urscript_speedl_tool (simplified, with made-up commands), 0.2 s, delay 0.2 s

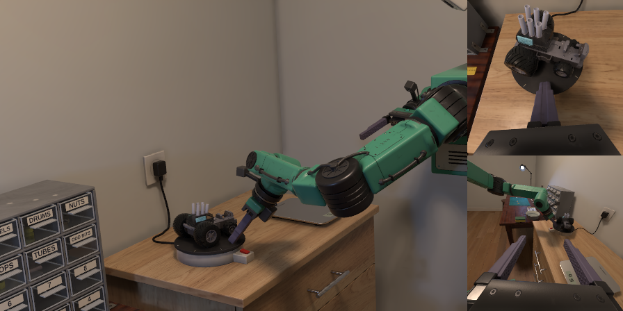R 350 368 1705, -78 29 -55, -58 -3 81, 80. L -37 559 1543, -55 78 29, 48 1 88, 0. Camera 614, -2 22 97, 100 7 0

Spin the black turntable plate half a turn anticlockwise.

right: speedl(in_tool([0.000, 0.000, 0.000, 0.00, 0.00, 0.00]), a=5)
right: rq_move(0)
left: speedl(in_tool([0.037, 0.115, 0.028, 0.16, -0.01, -0.21]), a=5)
left: rq_move(255)
